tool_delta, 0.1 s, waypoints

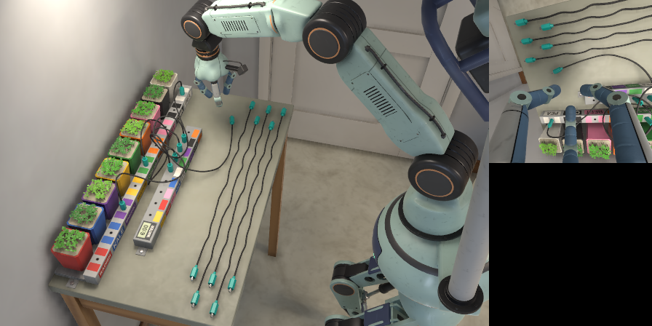R -74 912 1073, 12 99 8, -79 14 -60, 36, tips 0 -26 147, 23 13 147, -22 13 147. Base. Camera 1909, 0 74 67, 100 0 0

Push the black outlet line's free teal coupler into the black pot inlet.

R500489514505496475501t500500500i501501500m500500500 B499500500
